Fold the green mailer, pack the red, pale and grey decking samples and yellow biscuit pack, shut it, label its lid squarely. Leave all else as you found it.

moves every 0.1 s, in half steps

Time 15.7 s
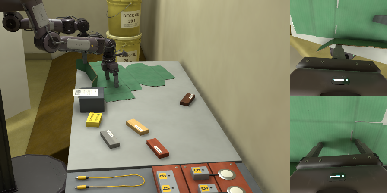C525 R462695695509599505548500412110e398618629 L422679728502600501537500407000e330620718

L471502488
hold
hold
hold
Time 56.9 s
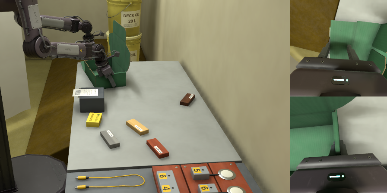C525 R466694684538591515536500407009e393618607 L427691771515599499536494407056e343618729

L509466479
L509466475
L512470469
L515476464
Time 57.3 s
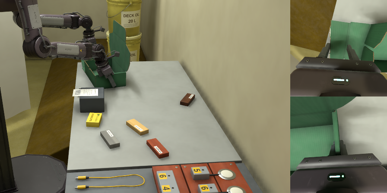C525 R466694684538591515536500407009e393618607 L429684768515599500537494407056e343618727

L516482460
L518490454
L521504446
L522518442
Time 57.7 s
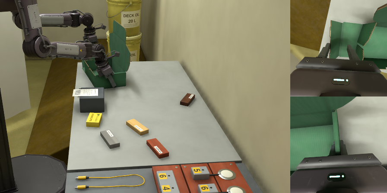C525 R466694684538591515536500407009e393618607 L431679762515599502537496407057e342618725

L522536444
L519550448
L516538454
L517478476
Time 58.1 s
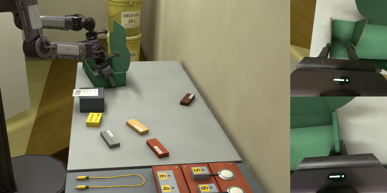C525 R466694684538591515536500407009e393619607 L434683754514599500536495407055e342619724

L515448468
L516444460
L519450452
L521458446
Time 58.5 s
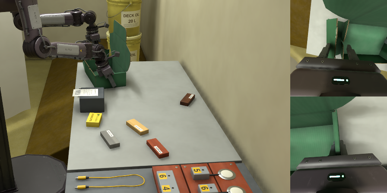C525 R466694684538591515536500407009e393619607 L437671745516599499536493407055e343619720

L525470439
L527482435
L526494439
L521498452
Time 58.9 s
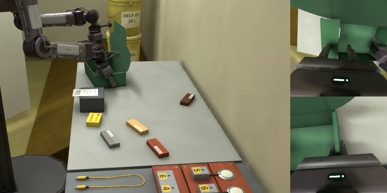C525 R466694684538591515536500407009e393618607 L443668731515599499536493407055e346618718

L500478500
L481456552498500500460
L474458583502500500460
L477474592506500503460
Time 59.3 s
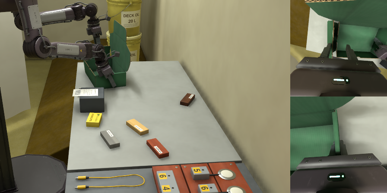C525 R466694684538591515536500407009e393619607 L439660743515599500536494407042e346618717

L483488599508500503463
L484498601508500503500
L478508600508500503500
L475516595
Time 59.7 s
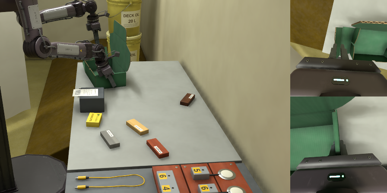C525 R466694684538591515536500407009e393618607 L435661765513599505536499407012e348617724

L476540575
L481562550502500500540
L494570511502500500540
L509560477500500500540
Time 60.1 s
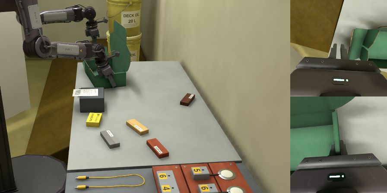C525 R466694684538591515536500407009e393618607 L432674773513599505536500407012e346617728

L516520456500500500540
L521478446502500498540
L524462441503500494540
L522466440503500490537
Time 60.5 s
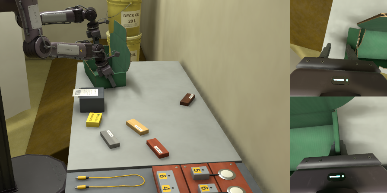C525 R466694684538591515536500407009e393618607 L436670761516599506536500407052e345618726

L524476443506500487500
L524488443506500485500
L524498445506500483500
L522508444506500483500
